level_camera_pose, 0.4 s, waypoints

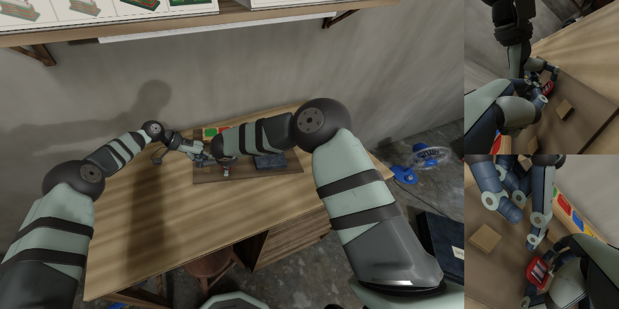R -19 575 447, 1 100 -3, 7 3 100, 26, tips 13 13 91, 13 66 91, 6 36 62, -9 34 55. L -112 549 451, 24 97 2, -97 25 -4, 0, tips 27 -65 79, 24 -93 102, 5 -34 54, -8 -32 49. Base. Head -8 48. Camera 590, 0 75 67, 100 0 0
R495644362501600497507503600026t500500500i500500500m500500500r500500500 L472637363524597502403525496000t500500500i500500500m500500500r500500500 B500500500 E500500

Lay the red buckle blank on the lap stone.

R495644362501600497507503600021t500505500i501495500 Lm500500501
